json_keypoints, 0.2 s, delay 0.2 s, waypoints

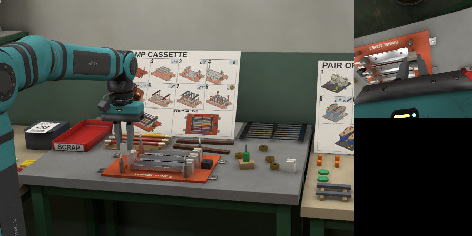R 578 106 80, 0 -1 -100, -31 95 0, 21. Camera -598 -880 598, 79 54 -28, 55 -83 -4
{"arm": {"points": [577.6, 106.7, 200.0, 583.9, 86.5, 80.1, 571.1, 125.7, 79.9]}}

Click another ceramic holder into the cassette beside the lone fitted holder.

{"arm": {"points": [576.7, 108.2, 193.2, 579.9, 98.5, 73.2, 573.6, 117.7, 73.2]}}
